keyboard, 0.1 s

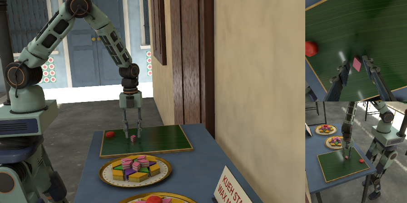R -113 475 1386, -1 100 0, 100 1 -3, 39. Base. Camera 524, -1 24 97, 100 5 0

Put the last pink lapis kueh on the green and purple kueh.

> f1
